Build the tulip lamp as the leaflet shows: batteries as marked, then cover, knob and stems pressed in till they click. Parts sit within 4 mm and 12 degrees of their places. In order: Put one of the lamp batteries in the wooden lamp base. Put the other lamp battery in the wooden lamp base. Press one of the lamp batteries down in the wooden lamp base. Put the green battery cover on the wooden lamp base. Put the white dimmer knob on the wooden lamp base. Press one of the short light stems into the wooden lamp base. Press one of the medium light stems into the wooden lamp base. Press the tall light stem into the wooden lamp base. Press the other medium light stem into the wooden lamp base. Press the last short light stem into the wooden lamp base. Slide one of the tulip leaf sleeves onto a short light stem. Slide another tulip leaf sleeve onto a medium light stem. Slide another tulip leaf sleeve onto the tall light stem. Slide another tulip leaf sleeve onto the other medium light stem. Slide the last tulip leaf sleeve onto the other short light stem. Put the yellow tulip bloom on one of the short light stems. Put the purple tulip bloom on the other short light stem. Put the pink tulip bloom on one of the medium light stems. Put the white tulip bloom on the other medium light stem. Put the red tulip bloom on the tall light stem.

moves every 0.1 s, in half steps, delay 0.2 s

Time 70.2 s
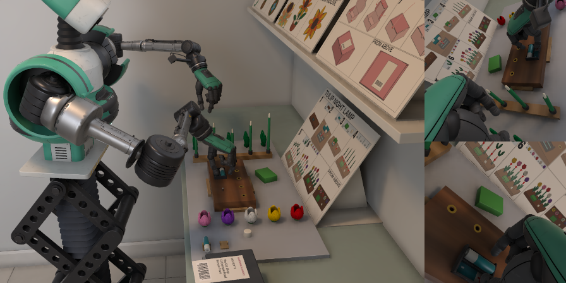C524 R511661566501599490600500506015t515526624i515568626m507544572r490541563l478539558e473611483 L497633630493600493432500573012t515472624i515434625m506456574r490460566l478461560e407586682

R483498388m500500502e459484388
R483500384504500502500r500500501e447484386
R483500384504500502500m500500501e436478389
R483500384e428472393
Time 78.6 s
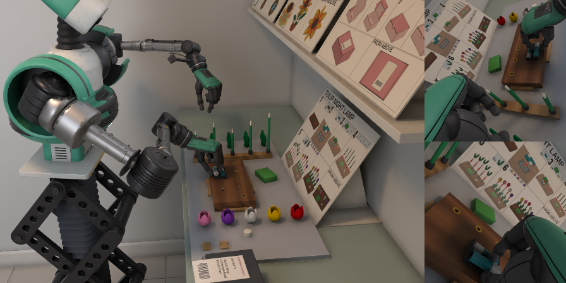C524 R506662568529595490596472509007t515529625i516557625m506545563r490542556l478541551e468619485 L496633630493600493432500573012t515472624i515434625m506456574r490460566l478461560e407586682

Rt500501501i498515502m500500505r500499505l500499503
R502496500i500505501m500501504r500500504
R500482500i501496500m500500502r500501503l500500502
R500474500i501494500m500500502r500500502
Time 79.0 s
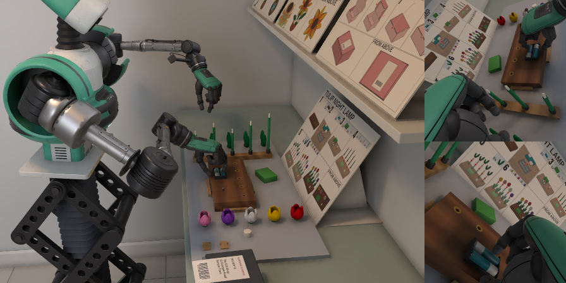C524 R506663568529595490596472509020t515524624i514573625m506544570r490540561l478540556e468619485 L496633630493600493432500573012t515472624i515434625m506456574r490460566l478461560e407586682

R500474500t500501499i500495500m500500502r500500502
R500482500l500500502
R500490500m500500502
Rl501500501
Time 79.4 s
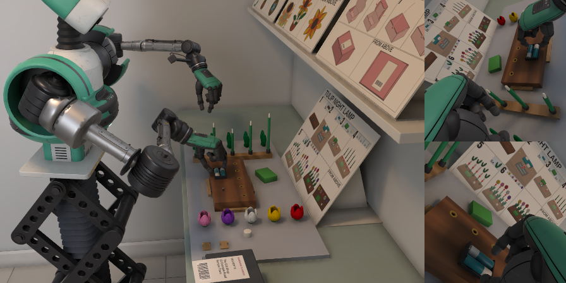C524 R506658568529595490596472509016t515526624i515569625m507544573r490541565l478540558e469618485 L496633630493600493432500573012t515472624i515434625m506456574r490460566l478461560e407586682

Rm500499501
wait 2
Rt500496501i500505501m499500504
Rt500485503i500518502m498505523
Rt500473501i506529500m497528543
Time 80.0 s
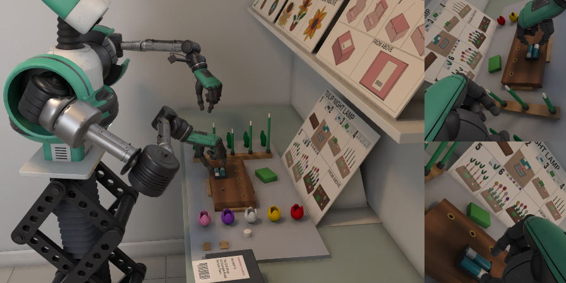C524 R506658568529595490596472509016t515525624i515569626m506543575r490541566l479540559e469618485 L497633630493600493432500573012t515472624i515434625m506456574r490460566l478461560e407586682

Rt500469498i508529498m501552543
Rt500477496i506518497m502551525
Ri503508498m501535506
Rm501517500
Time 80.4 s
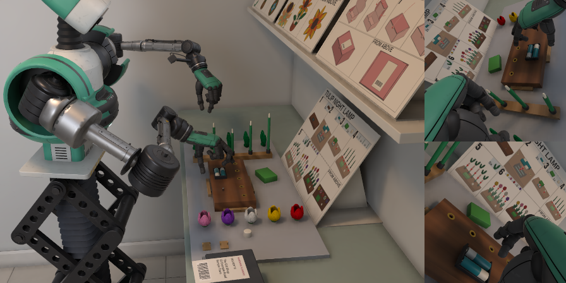C524 R506658568529595490596472509081t515495625i522601626m505581624r490541566l479540559e469618485 L497633630493600493432500573012t515472624i515434625m506456574r490460566l478461560e407586682

Ri501503499
hold
hold
hold
hold
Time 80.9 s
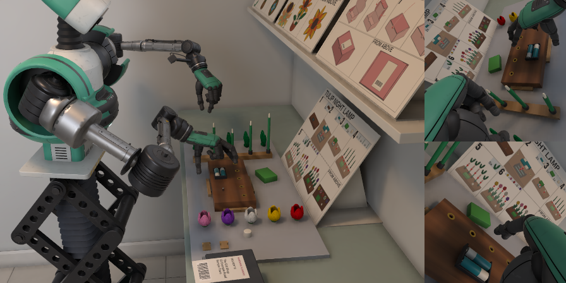C524 R506658568529595490596472509096t515488623i524605625m507607625r490541566l479540559e469618485 L497633630493600493432500573012t515472624i515434625m506456574r490460566l478461560e407586682

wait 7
R510484501500496504500t500508502i500497501m500498500
R526470504501490510500t500514502i500492501m500492500e513476491
R557472512503484514500t500516501i500488501m500488500e517468490
R585486518504480518500t500512500m500488500e516470498
R603494520504480520500t500504500i500496498m500488500e515472508
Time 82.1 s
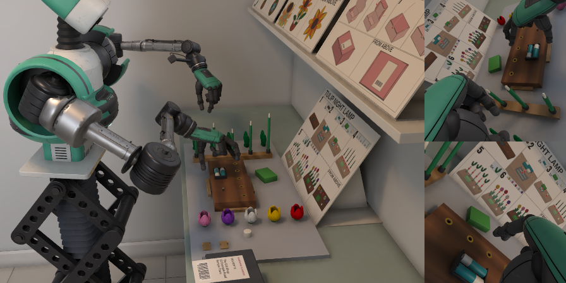C524 R509654569525596492596476514086t515498625i524598627m507601625r490541566l479540559e470616484 L496633630493600493432500573012t515472624i515434625m506456574r490460566l478461560e407586682

R606496522504478520500t500504500i500494499m500495500e518472518
R606498522504478520500i500497500m500495500e519472530
R606502522506478519500i500496500m500497500e518474540
R594516521506482517500t500503500i500499500m500498500
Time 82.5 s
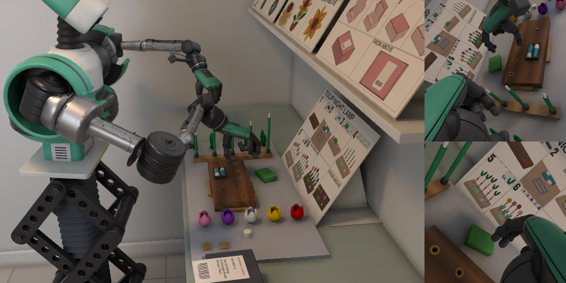C524 R528653573512599496596490527067t515507624i524589626m507589625r490541566l479540559e474610486 L497633630493600493432500573012t515472624i515434625m506456574r490460566l478461560e407585682

R575536517505484513500t501507500i500497500m500497500r500500498l500500499
R543544510t500499500i500501500m500499500r500499500l500499501
R520538502i500499500
R504522500t500496500i500499500r500500501
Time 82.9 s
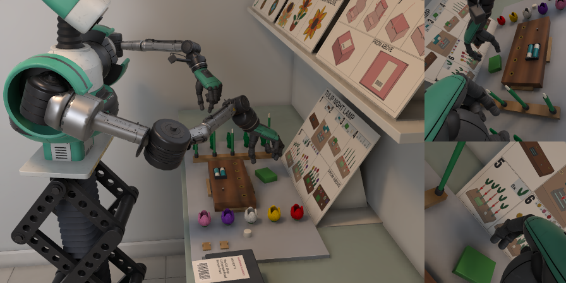C524 R545658577500600499592500539059t515512624i524586626m507585625r490541565l479540559e476606495 L497633630493600493432500573012t515472624i515434625m506456574r490460566l478461560e407585682

hold
R498500500500500500500
hold
hold
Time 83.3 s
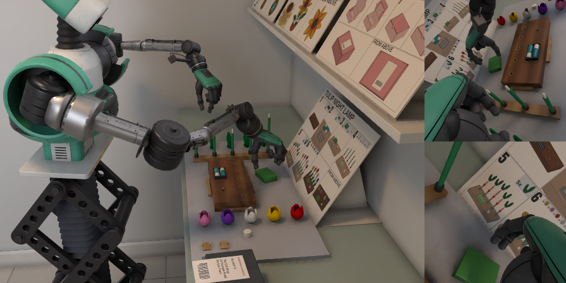C524 R546662577500600499592500539062t515508624i523586626m507585625r490540566l479539560e476608498 L497633630493600493432500573012t515472624i515434625m506456574r490460566l478461560e407585682

R498520500
R498538498
R498546498
R500538500
R498524500
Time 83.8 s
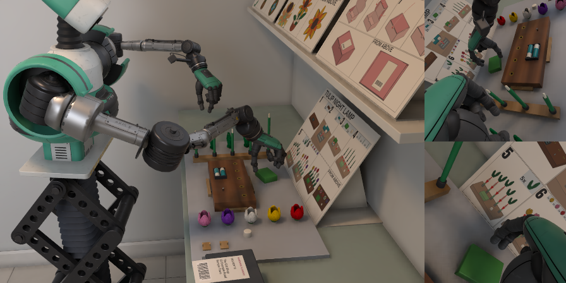C524 R546666577500600499592500539062t515508624i523586626m507585625r490540566l479539560e475609498 L497633630493600493432500573012t515472624i515434625m506456574r490460566l478461560e407585682

hold
hold
hold
Rt500503500i500498500m500497500
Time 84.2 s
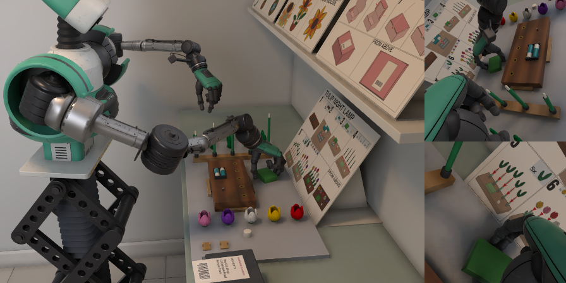C524 R546671577500600499592500539062t515508624i523586626m507585625r490540566l479539560e474611499 L497633630493600493432500573012t515472624i515434625m506456574r490460566l478461560e407585682

Rt500505500i500496500m500495500
Ri500496500m500495500
Rt500504500i500495500m500495500
Rt500504500i500495500m500495500
Rt500504500i500495500m500495500
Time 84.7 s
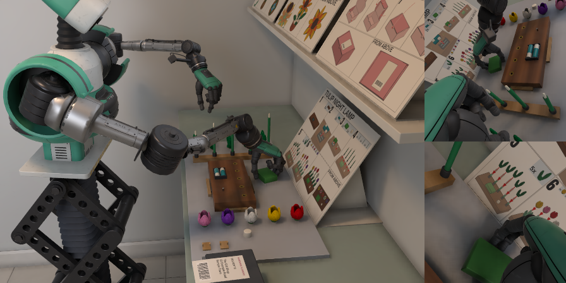C524 R546671577500600499592500539053t515513625i523582626m506580625r490540566l479539560e474612499 L497633630493600493432500573012t515472624i515434625m506456574r490460566l478461560e407585682

Rt500504500i500495500m500495500
Rt500499500i500494500m500498500
Ri500497500m500500499
Rt500511498i500496499m500495498r500500499l500501499
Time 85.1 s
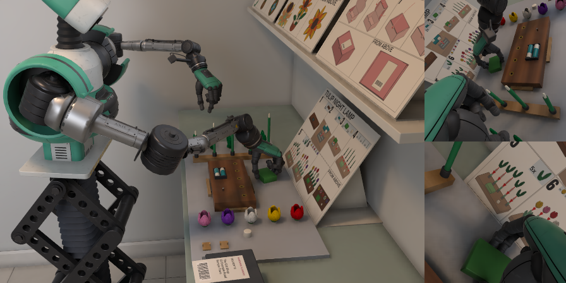C524 R546671577500600499592500539045t515516625i523576626m506576626r490540566l479539560e474611499 L497633630493600493432500573012t515472624i515434625m506456574r490460566l478461560e407585682

Rt501524495i499492498m499490497r500500497l501500497
Rt502531492i499487497m499486496l501500497
R500496500t503529493r500500497l501500497
R500480500i499485497m500485496r500500497l501500497
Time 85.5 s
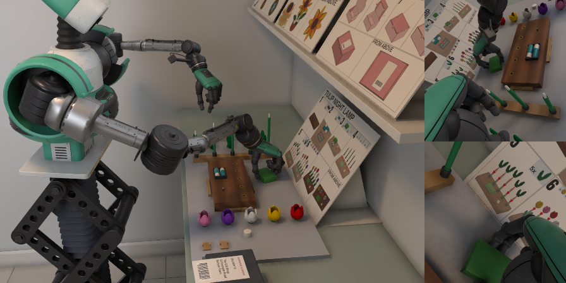C524 R546671577500600499592500539042t515517624i524574625m506574625r490540564l479539558e474611499 L497633630493600493432500573012t515472624i515434625m506456574r490460566l478461560e407585682

R498460500r500500497
R488446499498506502500t502529493r500500497l500500498e511476489
R472442497493514505500
R442458492491520509500r500501497l500500498
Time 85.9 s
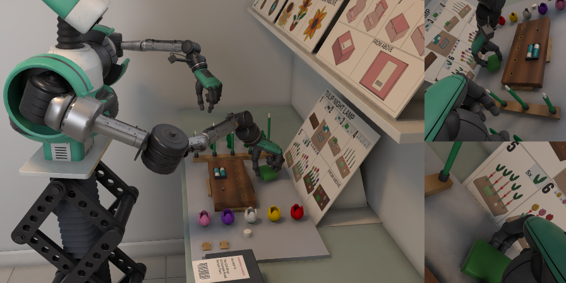C524 R546667577500600499592500539042t515517624i524574625m506574625r490540561l480539555e475610498 L497633630493600493432500573012t515472624i515434625m506456574r490460566l478461560e407585682

R415478488489522509500
R397492482489524511500
R395492482489524511500r499501499l500501499e496510482
R403492485489522509500e497506490
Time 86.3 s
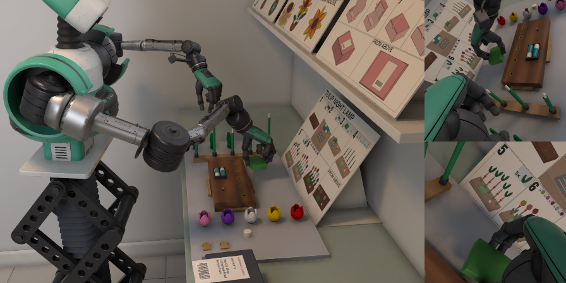C524 R536659576496600495596505528042t515517624i524574625m507574625r491541558l479539553e476608495 L497633630493600493432500573012t515472624i515434625m506456574r490460566l478461560e407585682

R413494488489520509500e496508496
R433496490493516509500t503529493r500501499l500501499e496508502
R452498493495510508500
R474498496
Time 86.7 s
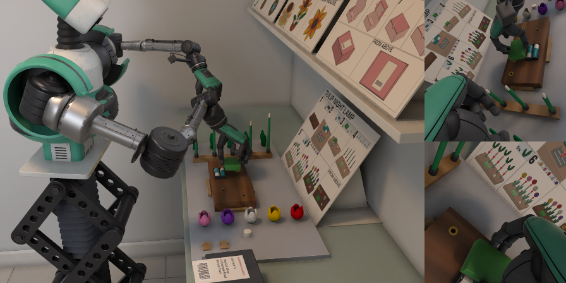C524 R514657572489599489599512510042t515517624i524574625m507574625r490541557l479540552e474611492 L497633630493600493432500573012t515472624i515434625m506456574r490460566l478461560e407586682

R490500499498502502500
hold
hold
hold
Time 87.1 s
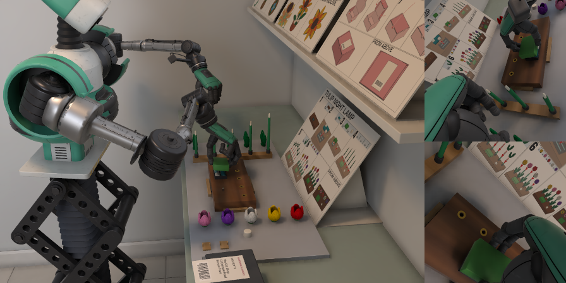C524 R510657571486598488599515507042t516517624i524574625m507574625r490542556l478541551e474611491 L497633630493600493432500573012t515472624i515434625m506456574r490460566l478461560e407586682

R502506500498498500500
R502512500496498500500
R502516500496498500500
R500514498
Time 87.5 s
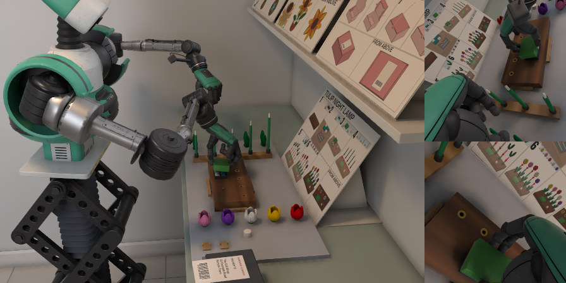C524 R510658571486598487599515507042t516517624i524574625m507574625r490542556l478541551e474611492 L497633630493600493432500573012t515472624i515434625m506456574r490460566l478461560e407586682

R501508494
R501502490502500500500
R499502490512500501500
R497504492520502502500
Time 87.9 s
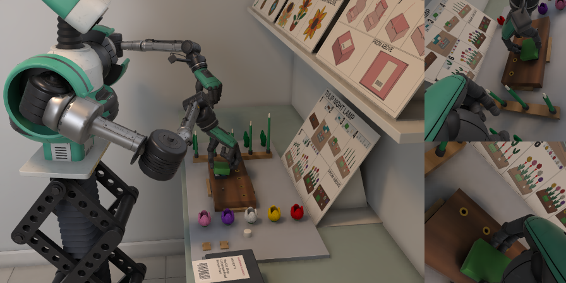C524 R510660571486598486599515508042t516517624i524574625m507574625r490542556l478541551e474612492 L497633630493600493432500573012t515472624i515434625m506456574r490460566l478461560e407586682

R494502495518502502500
R492500499508502499500
R490502501503500488500
R490506501502500480500
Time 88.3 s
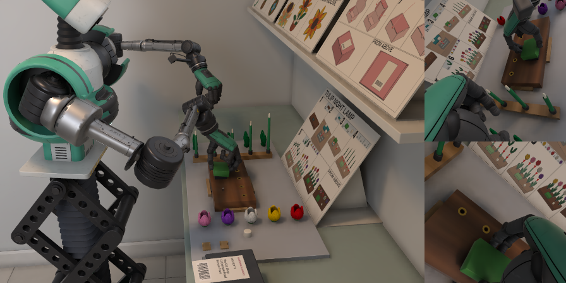C524 R510660570485599496599515508042t516517624i524574625m507574625r490542556l478541551e472614487 L497633630493600493432500573012t515472624i515434625m506456574r490460566l478461560e407586682

R492510501502500478500
R496514500502500482500
R498510500
hold
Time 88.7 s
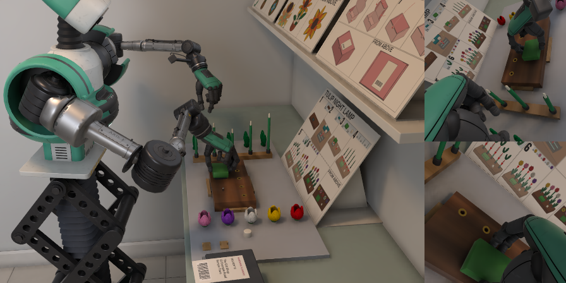C524 R509662570498600497600502508041t516517624i524574625m507574625r490542556l478541551e471615485 L497633630493600493432500573012t515472624i515434625m506456574r490460566l478461560e407586682

hold
R500500500t503532491i498484496m499484494r500501500l500501500
R500502500t503534490i498483496m499483494
R500508500
R500514500
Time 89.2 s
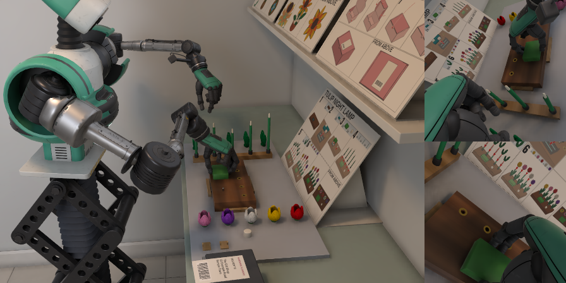C524 R509663570500600498600500508041t516517624i524574625m506574625r490543556l478542551e470616484 L497633630493600493432500573012t515472624i515434625m506456574r490460566l478461560e407586682

R500522500e500502500
R500528500498500500500
hold
hold
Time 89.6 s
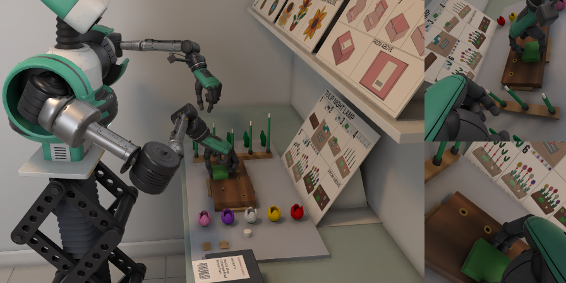C524 R509664570501600498600499508041t515517624i524573625m506573624r490543556l478542551e470616484 L496633630493600493432500573012t515472624i515434625m506456574r490460566l478461560e407586682

R498516498
R498506498
R498500500
R498494500
R498494500
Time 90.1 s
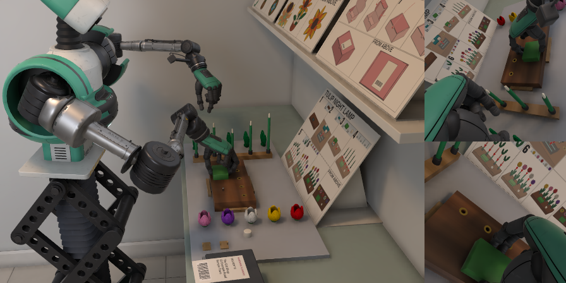C524 R509664570501600498600499508041t516517624i524573625m506573624r490543556l478542551e470616484 L496633630493600493432500573012t515472624i515434625m506456574r490460566l478461560e407586682

hold
R500494500
hold
hold
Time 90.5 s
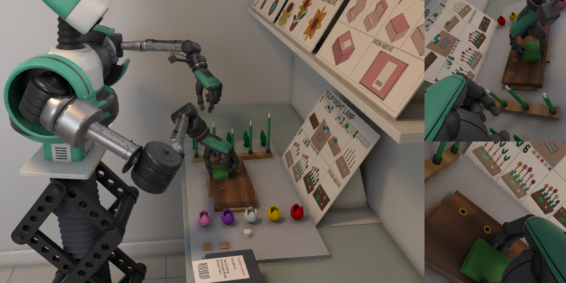C524 R509663570501600497600500508041t516517624i524574625m506573625r490543556l478542551e470616485 L497633630493600493432500573012t515472624i515434625m506456574r490460566l478461560e407586682

Rt501518497i499491499m500491498
Rt500501500i500500501m500499500
Rt500499500i500501500m500501500
Rt500499500i500501500m500501500
Rt500499499i500502499m500502499
Rt500498500i500503500m500503500
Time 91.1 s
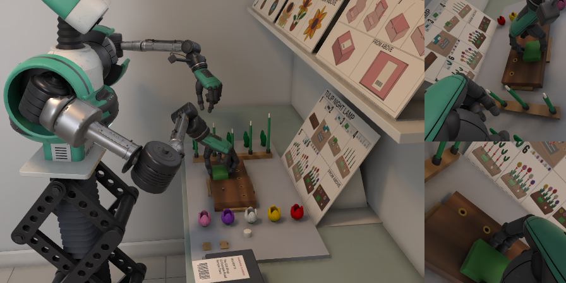C524 R509663570501600497600500508045t516515624i524575626m506575625r490543556l478542551e470616484 L497633630493600493432500573012t515472624i515434625m506456574r490460566l478461560e407586682

Rt500493500i500508500m500508500r500499502l501498502
Rt500495500i500507500r500498506l500499503
Rr500499505l501498506
Rt499500500r500499503
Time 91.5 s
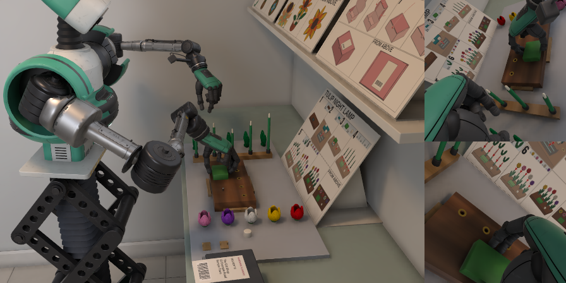C524 R509663570501600497600499508056t516510624i524581626m506581625r490542557l478541552e471616485 L497633630493600493432500573012t515472624i515434625m506456574r490460566l478461560e407586682

R500490496r500500502l500500503
R501470488500498500500t500501500r500500502l500500502
R508464463500492500500t500501500r500500502l500500502
R517478425500484500500r500500502e486474418
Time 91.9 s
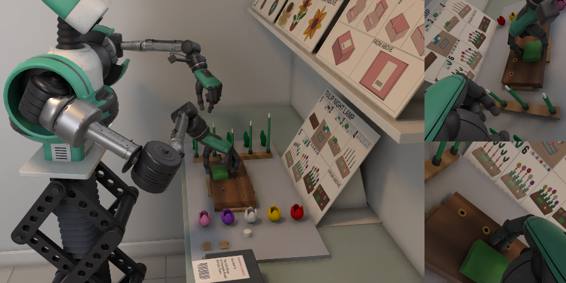C524 R509661570501600497600499508060t515509624i524584626m506583625r490541562l478540557e471615484 L497633630493600493432500573012t515472624i515434625m506456574r490460566l478461560e407586682

R524494396502478500500r500500502e471472389
R525500384502476502500e457468381
R525502382502476502500r500499501e446468388
R527500384502476500500e439464398
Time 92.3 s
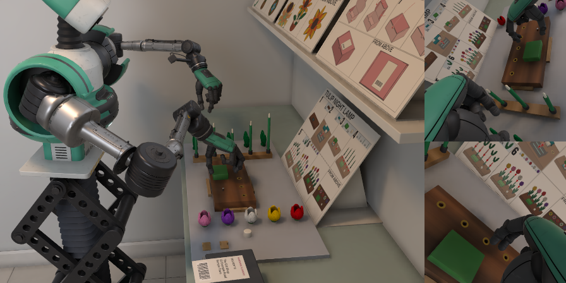C524 R512657555501600498598499520059t515510624i524584626m506583625r490541565l478539559e466610464 L497633630493600493432500573012t515472624i515434625m506456574r490460566l478461560e407586682

R527502384502476500500e437462408
R527502384500476500500e437460420
R527502384500476502500
R527504384502476502500
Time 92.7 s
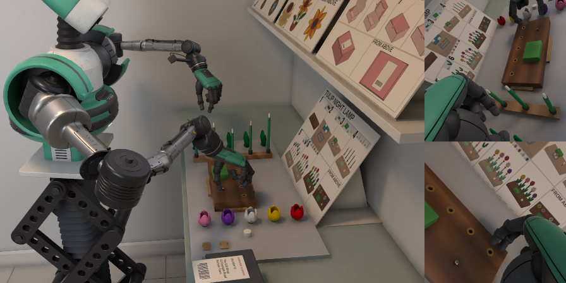C524 R518658531501600499593500536059t515510624i524584626m506583625r490540566l478539559e453602445 L496633630493600493432500573012t515472624i515434625m506456574r490460566l478461560e407586682

R527506386502476500500
R524510392502476500500
R518518415500482500500
R511530451500490500500
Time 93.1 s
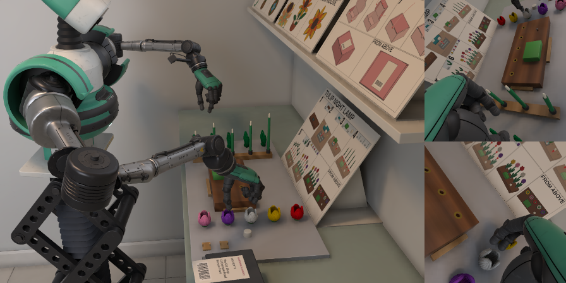C524 R523659508501600499586500551059t515510624i524584626m506583625r490540566l478539559e443596436 L497633630493600493432500573012t515472624i515434625m506456574r490460566l478461560e407586682

R504532480
hold
hold
hold
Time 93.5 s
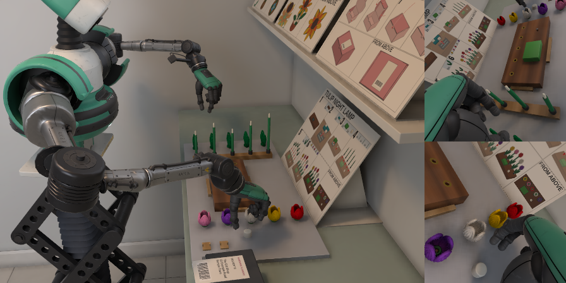C524 R525663499500600500582500557059t515510624i524584626m506583625r490540566l478539559e441596435 L497633630493600493432500573012t515472624i515434625m506456574r490460566l478461560e407586682

hold
R498516500t500506500i500495500m500495500
R498530502t500512500i500489500m500489500
R498534502t500505500i500498500m500498500
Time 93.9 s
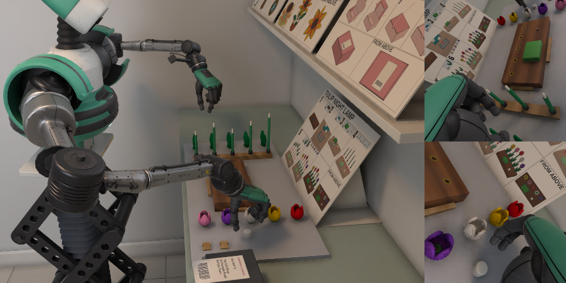C524 R525665499501600500582500557057t515511624i524583626m506582625r490540566l478539559e441596435 L497633630493600493432500573012t515472624i515434625m506456574r490460566l478461560e407586682

R500526500t501515498i499493499m500493499r500500498l501500498
R500516500t500502500i500496500m500496500r500500501l501500500
Ri500498500m500499500r500500501
R500500500t500510498i500493499m500494499r500500499l500500499
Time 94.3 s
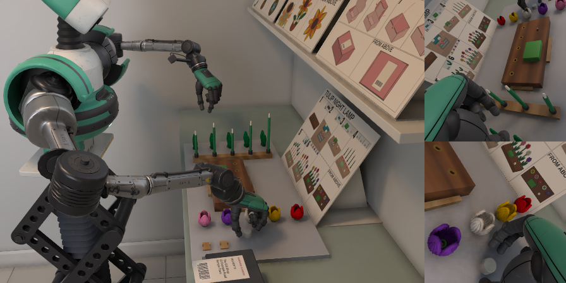C524 R525670499500600499582500557036t516523624i523575625m506575625r490540565l479539558e441598436 L497633630493600493432500573012t515472624i515434625m506456574r490460566l478461560e407586682

Rt500499500i500499500m500499500r499500500l500500501
Rt500506499i500496499m500496499r500500499l500499500
Rt500499502i500497501m500498501r500500501l500500501
Rt500501501m500497501
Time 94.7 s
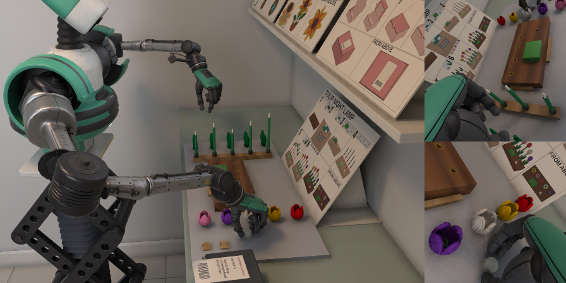C524 R525671499500600499582500557030t515526623i524570625m506571625r490540565l479539559e441598436 L497633630493600493432500573012t515472624i515434625m506456574r490460566l478461560e407586682

Rt500502501i500496501m500497501
Rt500505500i500494500m500495500
Ri500493500m500495500
Rt500505500i500493500m500495500
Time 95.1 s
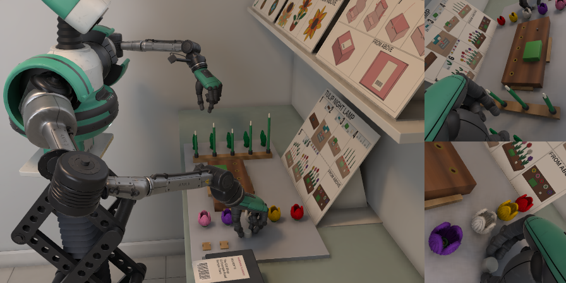C524 R525671499500600499582500557023t515528625i524566626m506567625r490540566l479539559e441598436 L497633630493600493432500573012t515472624i515434625m506456574r490460566l478461560e407586682

Rt499500500i500498499m500495500
Rm500494500
Rt501506499i499495499m500498499
Rt501512497i499493499m500498498r500501498l500500498
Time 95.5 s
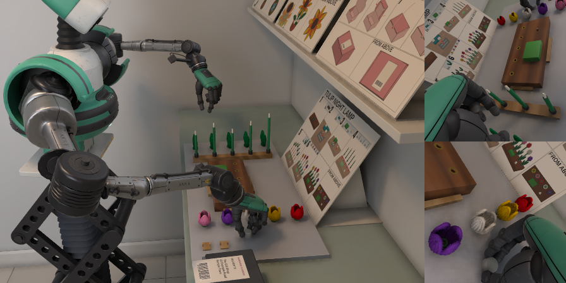C524 R525671499500600500582500557017t515529625i524561625m506561626r490540566l479539559e441598436 L497633630493600493432500573012t515472624i515434625m506456574r490460566l478461560e407586682

Rt501510497i500495499m500499498r500500497
Rt501510497i499495498r500500497l501500497
R500488500i499494498m499496498r500500497
R500470500t502509498r500500497l501501498
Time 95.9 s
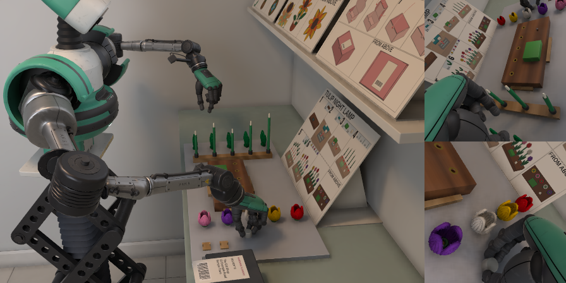C524 R525671499500600499582500557014t514531624i524559626m507562625r490540564l479539558e441598436 L497633630493600493432500573012t515472624i515434625m506456574r490460566l478461560e407586682

R500446504r500500497l500500498e497476492
R497428510e499472492
R489434535m500497499r500500497l500500498e506480499
R479460568
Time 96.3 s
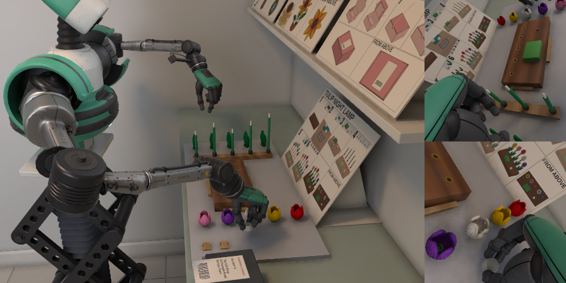C524 R525664500501600500582500557014t514531624i524559626m506562625r490540560l479540555e441596435 L497633630493600493432500573012t515472624i515434625m506456574r490460566l478461560e407586682

R471486596t503510497m500496499r500501498l500501498
R468498605t503511497i498493498
R466500607l500501499
R466500607r499501499l500501499
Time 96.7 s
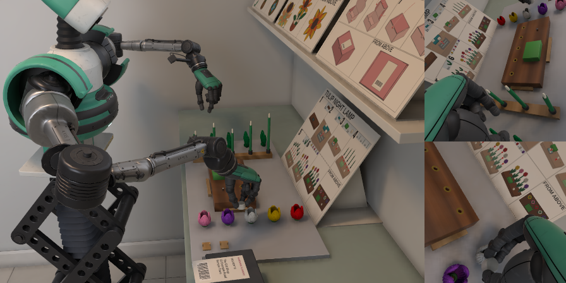C524 R520656513501600500582500557014t515531624i524559626m506562625r491541558l479540552e444595436 L496633630493600493432500573012t515472624i515434625m506456574r490460566l478461560e407585682

R466500603e550524547
R468500599e549522551
R474502582t502512497i499492497r500502499
R480508558
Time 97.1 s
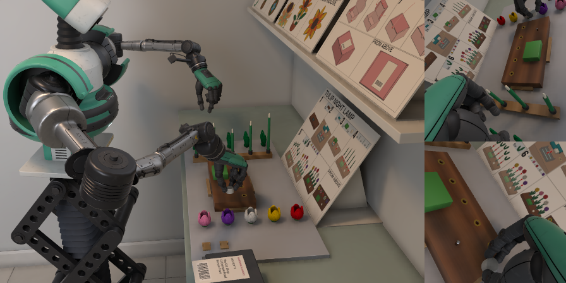C524 R514657535500600499582500557014t515532624i524559626m506562625r490541557l478542551e453601444 L497633630493600493432500573012t515472624i515434625m506456574r490460566l478461560e407585682

R489510531
R495506512
hold
hold
